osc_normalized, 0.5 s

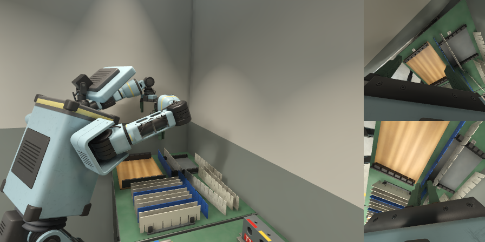R 493 -151 225, -1 -1 -100, 99 16 -1, 17. L 617 88 340, -1 0 -100, 12 -99 0, 110. Base. Camera -407 -979 580, 78 59 -20, 61 -79 3

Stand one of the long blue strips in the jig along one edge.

[0.196, 0.111, -0.280, -0.004, -0.002, -0.566, 0.69, 0.000, 0.000, 0.000, 0.000, 0.000, 0.000, -1.00, 0.000, 0.000, 0.000]
